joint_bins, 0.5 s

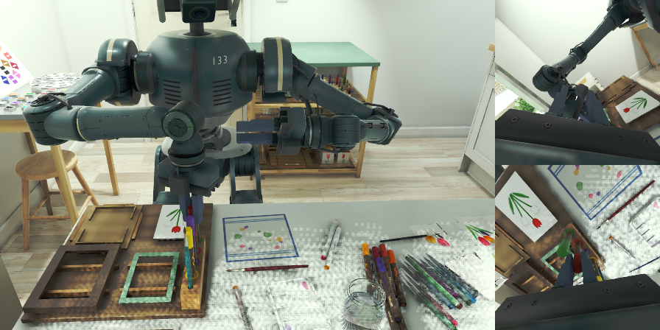R joints 86 12 -82 87 -94 97 -80, 456 5 143, 0 0 -100, 44 90 0, 15. L joints 35 60 -31 117 146 -52 58, 387 110 297, 0 -100 0, -57 1 -82, 34. Torso joints 309. Base. Camera 1084 92 601, -88 4 -48, 4 100 0

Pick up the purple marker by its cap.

128 128 128 128 128 128 129 78 128 128 128 128 128 128 128 80 128 128 128 128
